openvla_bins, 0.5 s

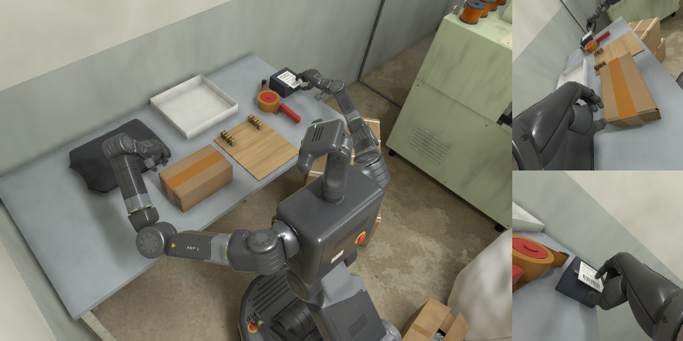R 211 -420 1838, -47 10 87, -49 -85 -17, 17, tips 15 24 124, 15 69 125, 6 43 74, -9 40 66, -22 39 59. L -345 -18 1353, -1 59 80, -56 67 -50, 20, tips 15 -30 125, 24 -65 125, 6 -65 125, -10 -40 66, -21 -39 60. Base. Camera 2049, 5 -62 -78

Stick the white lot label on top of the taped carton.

124 129 134 128 128 129 40 128 130 128 129 126 128 128 128 128 128 128 128 128 128 128 128 128 128 128 128 128 52 128 128 128 128 128 128 128 128 128 128 128 128 128 128 128 128 128 128
